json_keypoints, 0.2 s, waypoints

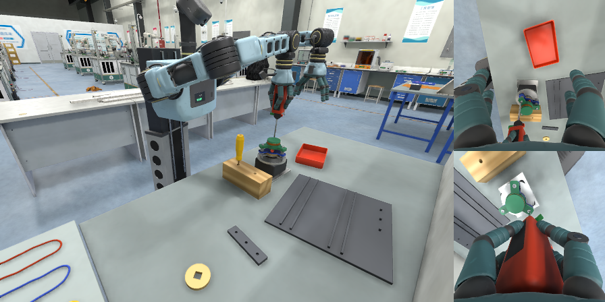R 439 40 282, 1 2 -100, -65 76 1, 16, tips 19 -15 129, 19 17 130, -19 19 131, -19 -18 130. L 534 206 301, 0 0 -100, 94 -34 0, 112, tips 19 66 131, 19 -66 131, -19 -66 131, -19 66 131. Base. Camera 612 -778 476, -39 81 -44, 90 44 2
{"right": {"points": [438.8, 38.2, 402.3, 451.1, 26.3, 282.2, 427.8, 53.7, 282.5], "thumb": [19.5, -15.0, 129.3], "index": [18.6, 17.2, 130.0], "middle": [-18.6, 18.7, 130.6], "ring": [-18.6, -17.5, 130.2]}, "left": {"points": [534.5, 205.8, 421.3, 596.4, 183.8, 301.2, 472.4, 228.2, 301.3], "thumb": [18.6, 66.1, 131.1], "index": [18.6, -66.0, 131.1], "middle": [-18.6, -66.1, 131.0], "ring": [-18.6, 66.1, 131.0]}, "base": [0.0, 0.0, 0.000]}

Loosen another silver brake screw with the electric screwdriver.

{"right": {"points": [440.9, 36.4, 393.7, 447.3, 29.6, 273.6, 433.1, 46.5, 273.9], "thumb": [18.2, 12.5, 113.7], "index": [18.6, -24.0, 101.2], "middle": [-18.1, -24.5, 100.9], "ring": [-17.6, 24.2, 100.5]}, "left": {"points": [536.0, 205.3, 420.6, 597.8, 183.4, 300.5, 473.8, 227.9, 300.7]}, "base": [0.1, -0.6, 0.000]}
